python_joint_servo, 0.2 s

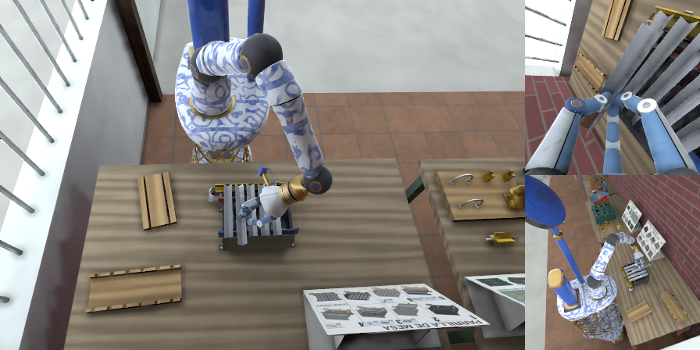R joints -33 42 0 93 -41 75 -34, 502 100 206, 7 -72 -69, 4 70 -72, 0, tips 0 -8 146, 5 4 145, -5 4 146. Torso joints 561. Base. Camera 868 75 1114, -48 8 -87, 6 100 6
arm.servo_j([-0.584, 0.742, 0.000, 1.619, -0.724, 1.312, -0.589])
arm.gripper.move(0.000)
arm.move_thumb(0.000, -0.008, 0.146)
arm.move_index(0.005, 0.004, 0.145)
arm.move_middle(-0.005, 0.004, 0.146)
torso.move(0.561)
base.move(0.000, 0.000, 0.000)

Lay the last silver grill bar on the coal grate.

arm.servo_j([-0.661, 0.765, 0.031, 1.540, -0.676, 1.412, -0.547])
arm.gripper.move(0.024)
arm.move_thumb(0.000, 0.015, 0.131)
arm.move_index(-0.019, -0.011, 0.124)
arm.move_middle(0.021, -0.012, 0.123)
